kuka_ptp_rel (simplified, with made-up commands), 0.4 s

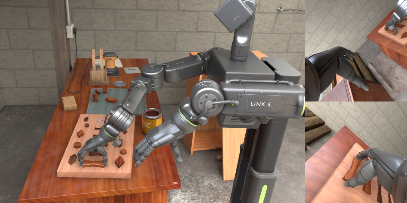R joints 81 -13 -98 59 48 -72 82, 566 171 39, 0 0 -100, 100 1 0, 72, tips 13 -1 104, 20 83 105, 5 83 105, -8 36 47, -18 35 43. L joints 47 127 -39 123 112 -51 9, 353 447 272, 0 0 -100, -100 0 0, 81, tips 13 10 103, 18 -89 104, 3 -90 105, -11 -90 102, -24 -88 86. Torso joints 787. Base. Camera 393 1040 720, -3 -90 -44, -100 1 4

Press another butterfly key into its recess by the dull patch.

R: PTP_REL {A1 0.11, A2 0.08, A3 0.10, A4 0.22, A5 0.02, A6 -0.17, A7 0.03}
R: GRIP(76.1)
R: SET_thumb({thumb_x 0.0, thumb_y -14.1, thumb_z -1.2})
R: SET_index({index_x 0.1, index_y 7.8, index_z -1.3})
R: SET_middle({middle_x 0.0, middle_y 7.8, middle_z -0.1})
L: PTP_REL {A1 0.07, A2 0.05, A3 -0.05, A4 0.03, A5 0.04, A6 0.00, A7 -0.04}
